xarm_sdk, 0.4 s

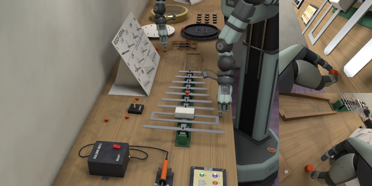R 290 -359 846, 0 0 -100, 50 87 -1, 15, tips 13 20 105, 13 59 106, 5 36 63, -8 34 55. L 533 307 829, 0 0 -100, -71 -71 0, 4, tips 12 -27 105, 14 -49 106, 6 -37 55, -8 -34 50. Base. Camera 1447 1110 1638, -47 -72 -51, -82 57 -5
right.set_servo_cartesian([289.7, -358.6, 846.1, -179.7, -0.1, 150.0])
right.set_gripper_position(163)
right.move_thumb(12.8, 19.6, 104.8)
right.move_index(12.7, 59.0, 105.7)
right.move_middle(5.3, 36.4, 62.7)
right.move_ring(-8.1, 34.0, 55.1)
left.set_servo_cartesian([532.5, 306.8, 829.2, -179.9, -0.1, -45.0])
left.set_gripper_position(39)
left.move_thumb(12.1, -26.8, 104.8)
left.move_index(13.9, -49.2, 105.8)
left.move_middle(5.8, -37.0, 55.0)
left.move_ring(-8.4, -33.9, 49.6)
base.move(0.0, 0.0, 0.0)

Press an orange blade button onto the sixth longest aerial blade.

right.set_servo_cartesian([289.4, -358.6, 846.4, -179.7, -0.1, 150.0])
right.set_gripper_position(162)
right.move_thumb(12.8, 19.8, 104.8)
right.move_index(12.6, 59.0, 105.7)
right.move_middle(5.0, 36.5, 63.2)
right.move_ring(-8.1, 34.0, 54.4)
left.set_servo_cartesian([532.1, 282.5, 896.7, -179.9, 0.0, -52.2])
left.set_gripper_position(0)
left.move_thumb(14.2, -36.8, 101.8)
left.move_index(15.1, -39.7, 102.8)
left.move_middle(5.8, -38.0, 52.6)
left.move_ring(-8.4, -35.2, 47.2)
base.move(0.1, 0.0, 0.0)
